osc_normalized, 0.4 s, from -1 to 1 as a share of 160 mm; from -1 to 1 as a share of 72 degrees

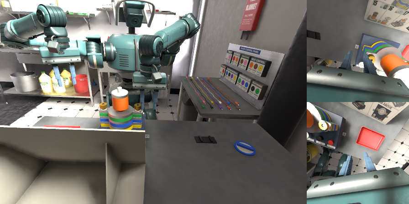R 380 -308 1060, -1 0 -100, 29 -96 0, 34. L 509 -30 995, 1 0 -100, -29 -96 0, 33. Base. Camera 968 -173 1253, -84 30 -45, 31 95 5

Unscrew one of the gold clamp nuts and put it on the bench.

[0.000, 0.000, 0.000, 0.000, 0.000, 0.000, 0.38, -0.123, -0.079, 0.005, 0.000, 0.000, 0.000, 0.39, -0.002, 0.001, 0.000]
